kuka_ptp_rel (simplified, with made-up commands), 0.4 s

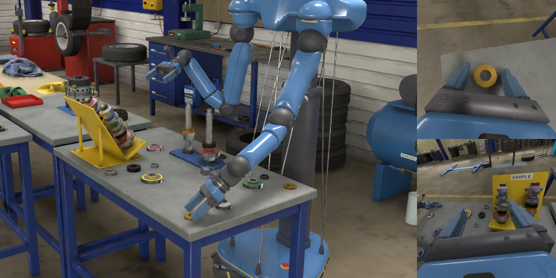R joints 49 3 141 61 -92 147, 459 -356 344, 91 28 -31, 30 -95 0, 94. L joints 18 36 43 41 -46 120, 756 318 21, 69 -28 -67, -38 -93 0, 71. Torso joints 655. Base. Camera 1770 1694 815, -59 -75 -30, -79 62 1

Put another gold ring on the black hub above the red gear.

L: PTP_REL {A1 0.02, A2 0.28, A3 -0.56, A4 0.22, A5 -0.01, A6 -0.07}
L: GRIP(31.3)
